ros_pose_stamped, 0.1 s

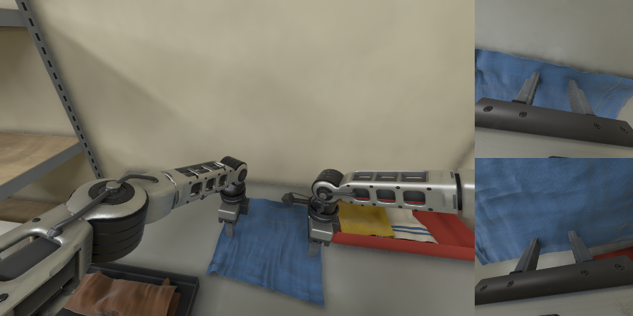R 460 -248 14, 0 0 -100, 93 -36 0, 49. L 541 -37 14, 0 0 -100, 94 -35 0, 48. Base. Head -6 32. Camera 129 -9 512, 85 -9 -52, -10 -100 0
right_pose: {position: {x: 0.4596, y: -0.2484, z: 0.0137}, orientation: {x: -0.824, y: -0.567, z: 0.000, w: 0.001}}
right_gripper: {position: 0.0488}
left_pose: {position: {x: 0.5412, y: -0.0373, z: 0.0135}, orientation: {x: -0.823, y: -0.569, z: -0.001, w: 0.000}}
left_gripper: {position: 0.0483}
base: {forward: 0.0000, left: 0.0000, turn_left: 0.000}
head: {pan: -0.100, tilt: 0.552}

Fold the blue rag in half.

right_pose: {position: {x: 0.4598, y: -0.2484, z: 0.0116}, orientation: {x: -0.824, y: -0.567, z: 0.001, w: 0.001}}
right_gripper: {position: 0.0457}
left_pose: {position: {x: 0.5414, y: -0.0374, z: 0.0121}, orientation: {x: -0.822, y: -0.569, z: -0.001, w: 0.000}}
